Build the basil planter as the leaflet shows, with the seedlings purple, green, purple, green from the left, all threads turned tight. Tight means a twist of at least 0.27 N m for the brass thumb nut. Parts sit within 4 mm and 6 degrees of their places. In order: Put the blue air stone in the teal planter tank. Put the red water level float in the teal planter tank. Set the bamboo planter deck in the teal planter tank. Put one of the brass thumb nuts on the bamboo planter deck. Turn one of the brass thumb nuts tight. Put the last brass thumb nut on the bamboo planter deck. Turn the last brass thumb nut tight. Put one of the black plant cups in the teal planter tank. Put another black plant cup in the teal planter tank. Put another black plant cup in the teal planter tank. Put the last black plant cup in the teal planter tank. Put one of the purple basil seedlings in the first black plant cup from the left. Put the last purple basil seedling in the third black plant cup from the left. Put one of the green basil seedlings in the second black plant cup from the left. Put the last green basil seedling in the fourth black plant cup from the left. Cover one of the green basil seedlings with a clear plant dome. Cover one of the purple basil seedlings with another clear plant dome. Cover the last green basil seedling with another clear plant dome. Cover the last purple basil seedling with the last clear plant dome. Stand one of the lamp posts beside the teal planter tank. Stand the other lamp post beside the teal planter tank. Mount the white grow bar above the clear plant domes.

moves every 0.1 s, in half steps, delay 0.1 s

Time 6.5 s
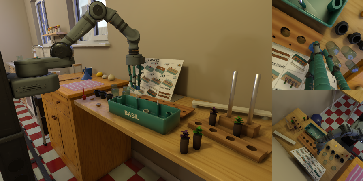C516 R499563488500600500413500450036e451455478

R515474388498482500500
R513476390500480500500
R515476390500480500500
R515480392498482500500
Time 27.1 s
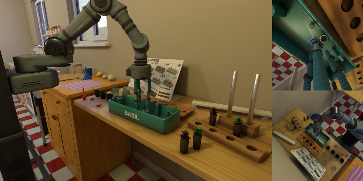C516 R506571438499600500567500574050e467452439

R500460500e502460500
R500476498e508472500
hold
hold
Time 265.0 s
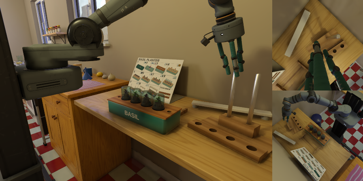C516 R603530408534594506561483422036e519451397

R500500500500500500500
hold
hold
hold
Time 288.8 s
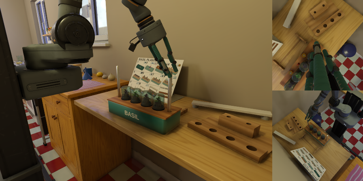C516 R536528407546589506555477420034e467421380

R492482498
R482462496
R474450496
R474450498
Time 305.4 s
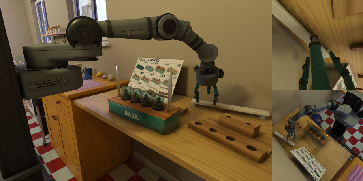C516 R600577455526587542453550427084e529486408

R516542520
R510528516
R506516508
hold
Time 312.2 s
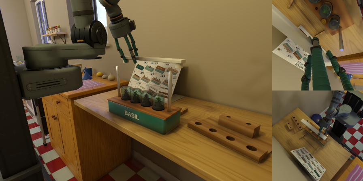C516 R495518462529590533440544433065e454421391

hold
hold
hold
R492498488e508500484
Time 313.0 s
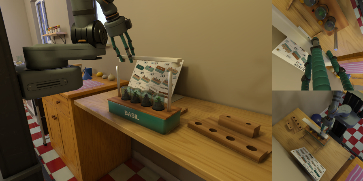C516 R490517457530590533440544433065e458421382

R474502470498502500500e512500470
R484508480
R492512490
R498510496
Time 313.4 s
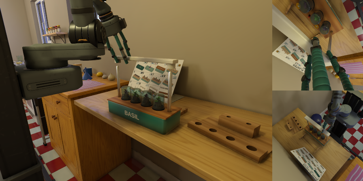C516 R486518452530590533440544434065e460421378

hold
hold
hold
R500500500
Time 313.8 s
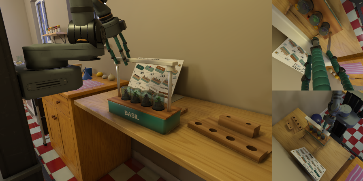C516 R486519452529590532440544434065e460421378

R500506500
R502510500
R502510500
R500510498
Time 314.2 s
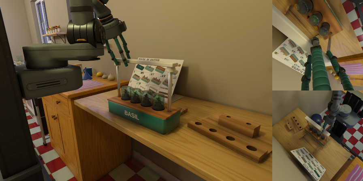C516 R486521452530590532440544433065e460421380

R500510498
R502510498
R502510500
R502508500
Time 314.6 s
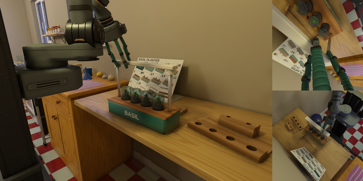C516 R486524452529590532440544433065e460420382

R500508500
R500510500
R500510500
R500506498
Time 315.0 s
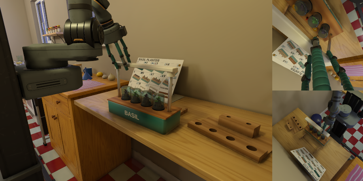C516 R486526452530590532440544433065e460420385

hold
hold
R500500500502500502517
hold
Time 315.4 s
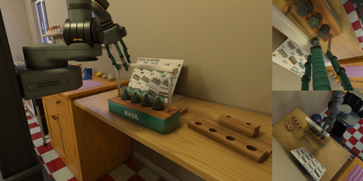C516 R486526452530590532440544433065e460420385

hold
R500500500500500500500
hold
R498502500
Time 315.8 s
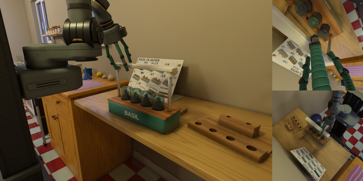C516 R486526452530590533440544433083e460420384

hold
hold
hold
R494478492
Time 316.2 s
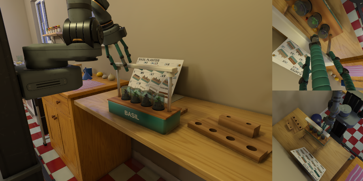C516 R486527452530590533440544433083e460420385

R488454486
R488424486e487502434
R490404490e481502436
R490404490e481502450
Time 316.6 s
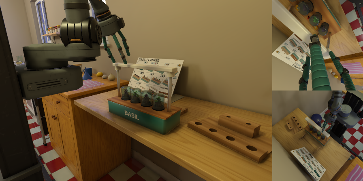C516 R484512449530590533440544434083e458420372

R494418496e486500466
R498442502e488500482
R498464502e492500492
R500482500
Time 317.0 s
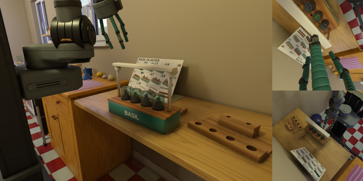C516 R483499449530590533440544434083e455420367

hold
R502500500
hold
hold
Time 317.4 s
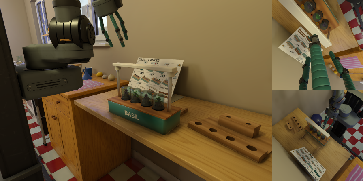C516 R483498449530590532440544434083e455420367

hold
hold
hold
hold
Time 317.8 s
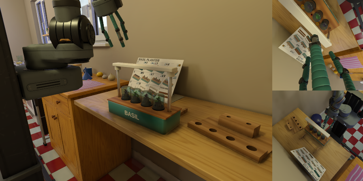C516 R483498448530590533440544434083e455420367

hold
hold
hold
hold
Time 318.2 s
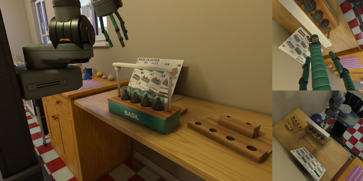C516 R483498448530590533440544434083e455420367

done
